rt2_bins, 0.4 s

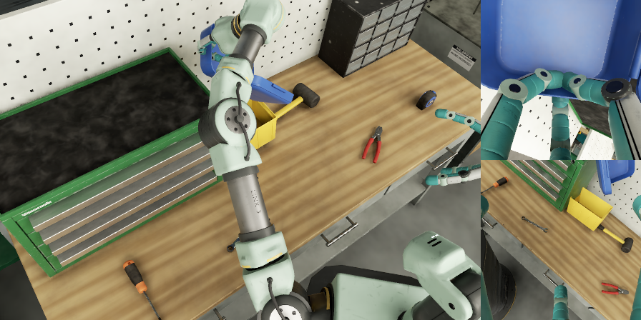R 350 -43 1358, 24 84 -49, 92 -36 -17, 142, tips 0 -82 147, 71 41 147, -71 41 147. L 644 491 1277, 25 60 -76, -42 -64 -64, 0, tips 0 8 145, 6 0 145, -7 -5 146. Camera -209 302 2010, 58 5 -81, 16 -99 5

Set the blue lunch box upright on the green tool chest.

0 128 128 128 128 128 128 0 128 128 128 128 128 128 128 128 128 95 156 134 77 117 150 205 128 128 128 128 128 128 128 128 128
